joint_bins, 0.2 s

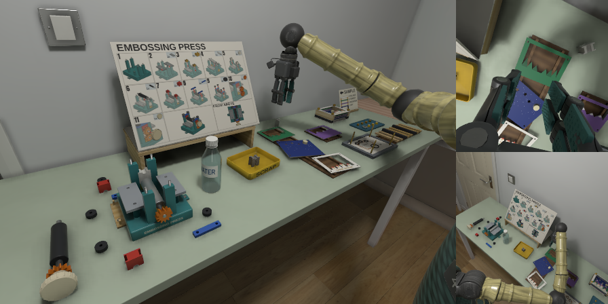R joints 149 106 53 103 -99 -114 32, 470 -770 186, 0 1 -100, -54 -84 -1, 44. Torso joints 646. Base. Camera 395 201 458, 25 -83 -49, -95 -31 5

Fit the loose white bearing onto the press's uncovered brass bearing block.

130 129 123 107 117 136 172 100 128 128 128 128
